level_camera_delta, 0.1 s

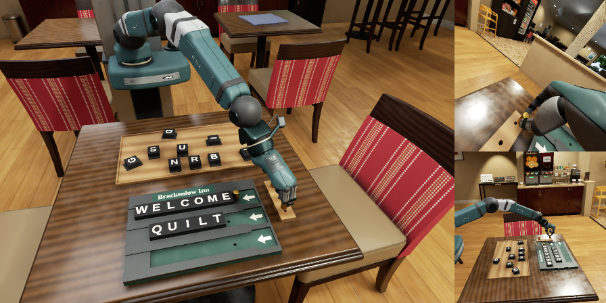R 147 512 456, 21 98 3, 39 -5 -92, 3, tips 15 34 124, 16 59 125, 7 44 63. Camera 1328, 1 62 78, 100 -1 0

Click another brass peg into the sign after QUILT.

R466488492500505500497t501513496i502488496m500500499
